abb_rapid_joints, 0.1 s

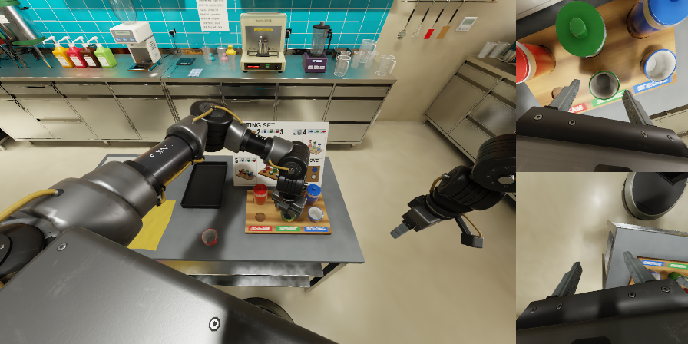R joints 103 43 -116 111 -71 3 117, 485 -311 192, 0 0 -100, -63 77 0, 76. L joints 82 6 -107 95 -71 -17 164, 490 39 84, 14 -4 -99, -22 -97 1, 78. Torso joints 891. Base. Head 20 49. Camera 124 26 704, 62 23 -75, 34 -94 0
T_ROB_R: MoveAbsJ [103.2,42.9,-115.6,111.3,-71.0,3.1,117.4], vmax, fine, tool0;
T_ROB_R: g_MoveTo 76.4;
T_ROB_L: MoveAbsJ [82.5,6.4,-106.5,94.5,-70.6,-16.6,164.5], vmax, fine, tool0;
T_ROB_L: g_MoveTo 78.1;
Set_torso [891.3];
Set_base [0.0,0.0,0.0];
Set_head [20.0,48.8];

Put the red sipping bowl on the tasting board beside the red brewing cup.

T_ROB_R: MoveAbsJ [103.4,42.8,-115.5,111.5,-71.2,3.3,117.6], vmax, fine, tool0;
T_ROB_L: MoveAbsJ [84.0,10.6,-107.8,102.2,-70.7,-16.3,166.0], vmax, fine, tool0;
Set_torso [890.0];
